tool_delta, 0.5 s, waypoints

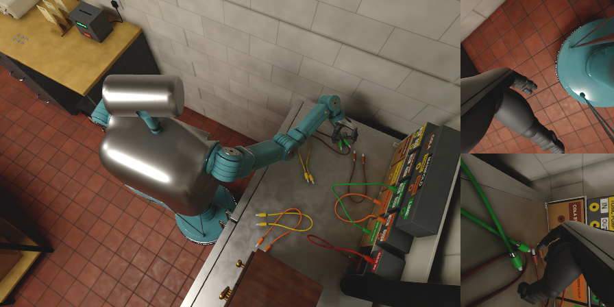R 470 1174 543, -3 83 -55, 100 0 -6, 46, tips 14 6 122, 15 89 123, 6 43 74. L -446 1625 579, -28 66 -70, -13 -75 -65, 96, tips 15 12 123, 21 -106 124, 4 -106 125. Base. Camera 2282, -4 92 39, 100 5 0

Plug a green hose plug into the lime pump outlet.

R513478518516508525501t500500500i500500500m500500500 L500500500m500500500
